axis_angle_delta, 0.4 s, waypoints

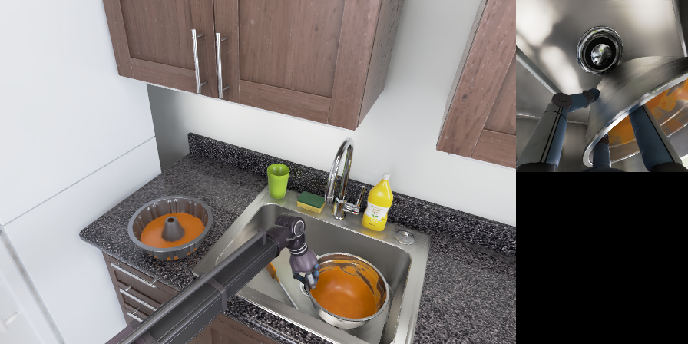R 833 -262 814, 7 -36 -93, 16 -92 37, 0, tips 0 -11 145, 5 2 145, -4 1 145. Camera 92 -447 1759, 73 39 -56, 48 -88 1

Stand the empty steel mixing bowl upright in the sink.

position: 0.0 0.4 0.0; rotation: 0.93 0.37 0.01 0.5; gripper: 5.8; thumb: 0.0 -3.2 0.1; index: 3.1 1.8 0.2; middle: -2.9 1.8 0.1
